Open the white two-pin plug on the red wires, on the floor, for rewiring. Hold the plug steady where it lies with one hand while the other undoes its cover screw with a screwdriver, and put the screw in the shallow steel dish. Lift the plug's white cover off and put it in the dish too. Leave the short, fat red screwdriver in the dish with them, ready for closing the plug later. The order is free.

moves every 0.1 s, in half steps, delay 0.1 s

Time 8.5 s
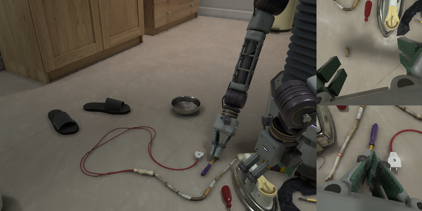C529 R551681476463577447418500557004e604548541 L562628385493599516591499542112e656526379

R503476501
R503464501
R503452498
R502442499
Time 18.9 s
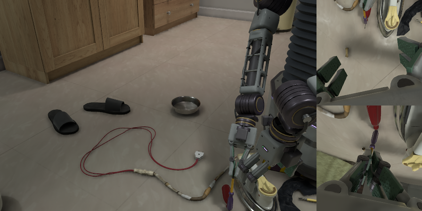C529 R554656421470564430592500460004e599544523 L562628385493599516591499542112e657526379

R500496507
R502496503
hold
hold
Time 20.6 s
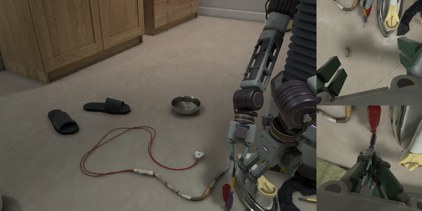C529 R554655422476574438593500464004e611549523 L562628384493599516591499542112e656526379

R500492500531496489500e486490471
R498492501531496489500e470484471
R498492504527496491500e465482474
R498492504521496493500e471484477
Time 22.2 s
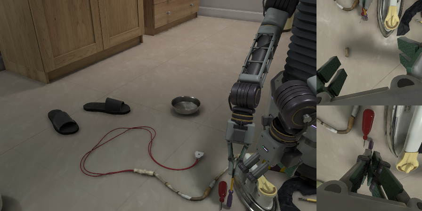C529 R554654422487591462595500468004e605545516 L562628384493599516591499542112e657526379

hold
R497496495496502500500
R496498489492504502500e492496493
R492498482489506504500e487492489
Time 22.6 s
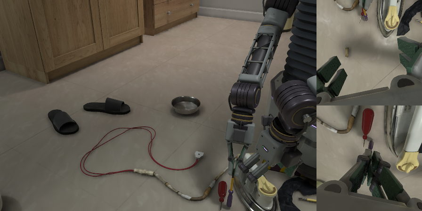C529 R554654422487591461595500468004e605545516 L562628384493599516591499542112e657526379

R488498479487508505500e487490485
R486500483486506503500e486488480
R484502488490504503500e487488477
R482504497e486486476
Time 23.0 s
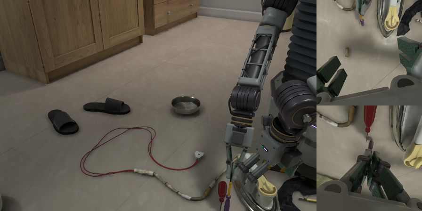C529 R551655418482587454593500463004e603543513 L562628384493599516591499542112e657526379

R480502502498502501500e487486477
R485500506
R491498505
hold
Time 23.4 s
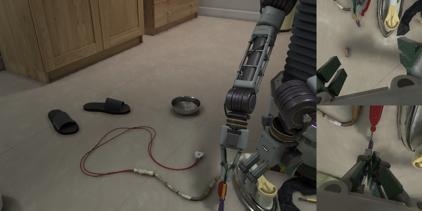C529 R547656418480585452593500462004e600541510 L562628384493599516591499542112e657526379

hold
hold
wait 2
R504496502
hold
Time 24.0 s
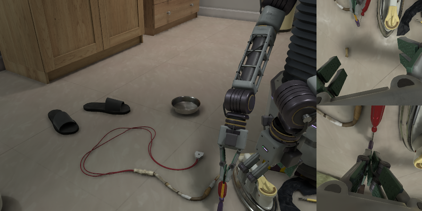C529 R547656418480586452593500462004e600541509 L562628384493598516591499542112e657526379

hold
hold
R502494503
R503494505
R503496510e510506506
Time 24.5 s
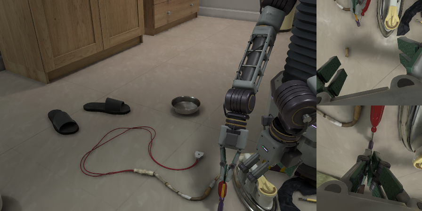C529 R547656418480586452593500462004e600541510 L562628384493598516591499542112e657526379

R504496511500500500500e514508508
R505498513e512508509
R504502516e509508508
R506502515e510506506
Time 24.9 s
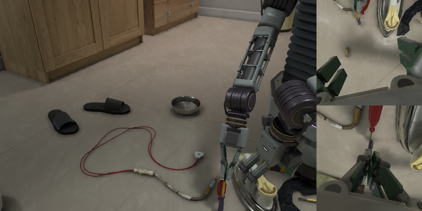C529 R548656420481586452593500462004e603543513 L562628384493598516591499542112e657526379

R506502515e511506507
R506500515e512508509
R507500517e513508511
R508500518e513508511
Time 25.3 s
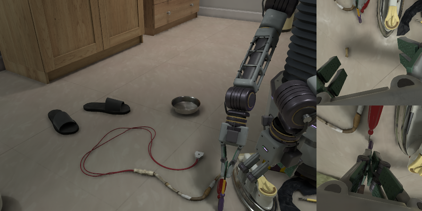C529 R549657423480585452592500462004e605545516 L562628384493599516591499542112e657526379

R508500518e513508511
R507500517e514508508
R507500517e513506506
R505498513e511504503
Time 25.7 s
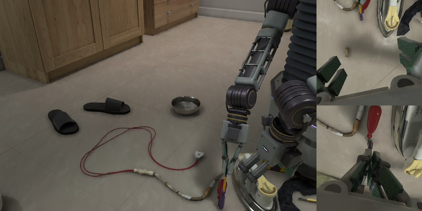C529 R550657426480585452592500462004e609547520 L562628385493598516591499542112e657526379

R504498507e508502498
R502498503
hold
hold
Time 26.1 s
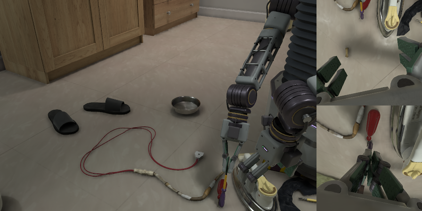C529 R551657429480585452592500462004e611548521 L562628385493598516591499542112e657526379

hold
R502490499
R502482499e513504499
R501470497e525506499
R502464499502502499500e529506502
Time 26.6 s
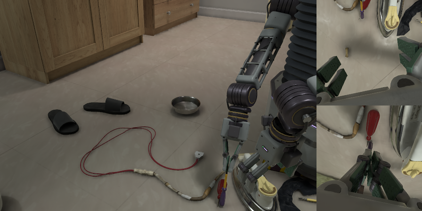C529 R551656429481586452592500462004e613549522 L562628385493599516591499542112e657526379

R500468507504502500500e521506509
R498476517504500500500e512506514
R499486526503500498500e514506513
R497492527505500497500e509504508
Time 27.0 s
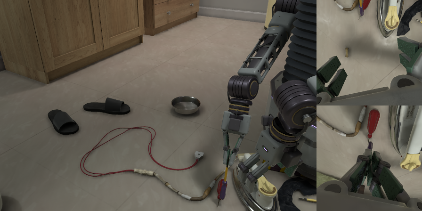C529 R551650431481587455592500461004e618551524 L562628384493598516591499542112e657526379

R500502521e501500502
R499508510e495498496
R499510503e493498492
R500506500e493498492
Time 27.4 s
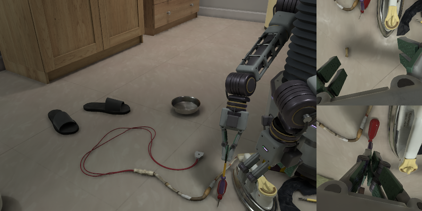C529 R551651435482589457592500461004e620551525 L562628384493599516591499542112e656526379

R500500500e494498494
Re495498496
hold
hold
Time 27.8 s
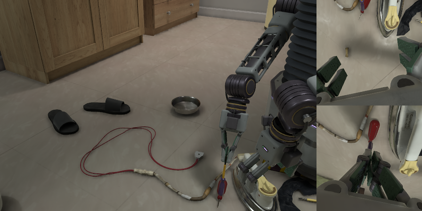C529 R551652435482588457592500461004e619551525 L562628384493599516591499542112e656526379

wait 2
R500498500
hold
R500498500
hold
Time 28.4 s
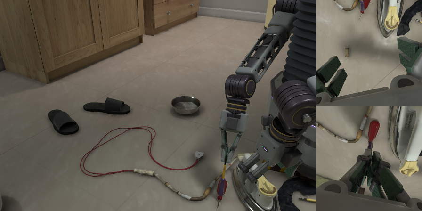C529 R551652435482588457592500461004e619551525 L562628385493599516591499542112e656526379

hold
hold
R501496502
R502496508
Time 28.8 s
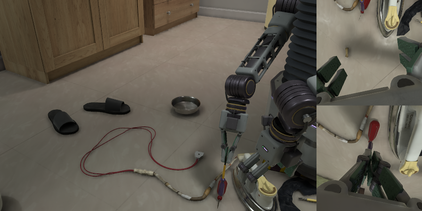C529 R551652435482588457592500461004e619551525 L562628385493599516591499542112e656526379

R504496511
R504498511
R503496510
R504498511
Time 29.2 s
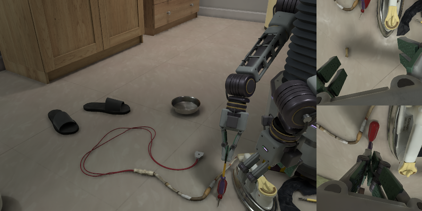C529 R551652437482588457592500461004e620551526 L562628385493599516591499542112e656526379

R504498511
R504498511
R504496511
R504496511502500499500
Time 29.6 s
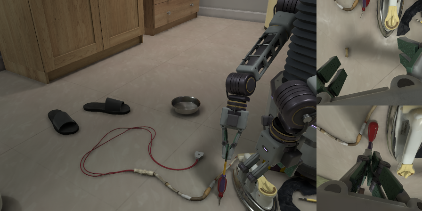C529 R552652439482588457592500461004e621552529 L562628384493599516591499542112e656526379

R504498511
R504496511
R504498511
R504496511
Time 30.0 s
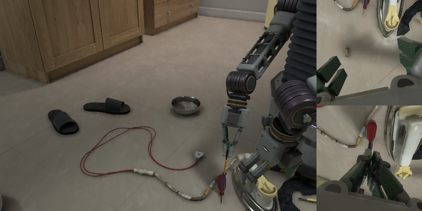C529 R553652441482589457592500461004e623552531 L562628384493599516591499542112e656526379

R504496511
R504498511
R504498511
R504498511
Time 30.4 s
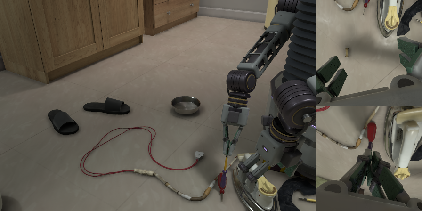C529 R553652444482589457592500461004e624552533 L562628385493599516591499542112e656526379

R502496508
hold
hold
hold
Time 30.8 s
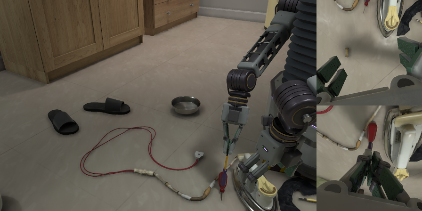C529 R554652445482589458592500461004e625553534 L562628384493599516591499542112e656526379

R501498502
R502500503498500501500
R503500505
R501500506
R501498506
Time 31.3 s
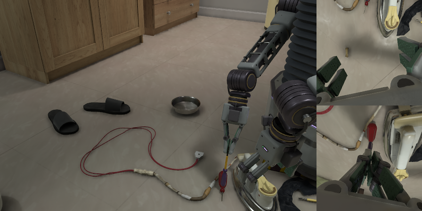C529 R554652446482588457592500461004e625553535 L562628385493599516591499542112e656526379

R503498510
R504498511
R502498512
R501498511
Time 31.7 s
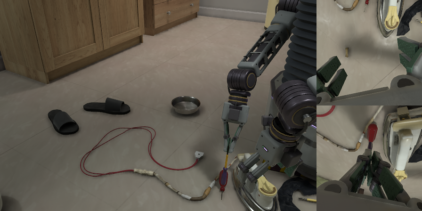C529 R555652448482588456592500461004e626553537 L562628385493599516591499542112e656526379

R501498511
R502500512
R502500512
R504498511
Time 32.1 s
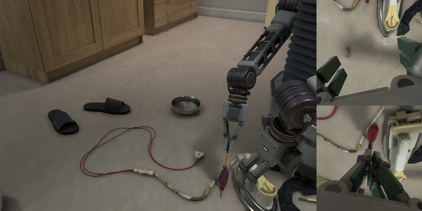C529 R555652450482588456592500461004e627553538 L562628384493599516591499542112e656526379

R504498511
R501498511e495500512
R501498511
R502498508
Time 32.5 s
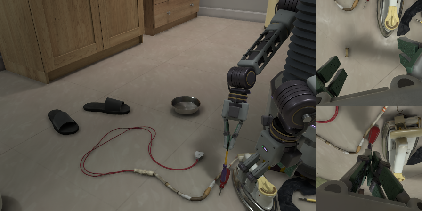C529 R556652453482588457592500461004e627553541 L562628385493599516591499542112e656526379

hold
R501498502
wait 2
R499494498504498500500
R496490493506496499500
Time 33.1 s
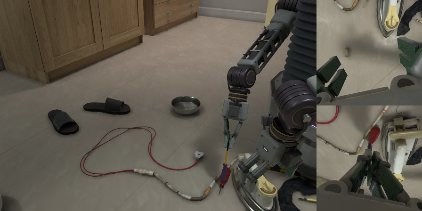C529 R556652454482588457592500461004e627553542 L562628385493599516591499542112e656526379

R493484488510496497500
R491480484511496496500
R488480479511496496500
R486484476511496496500
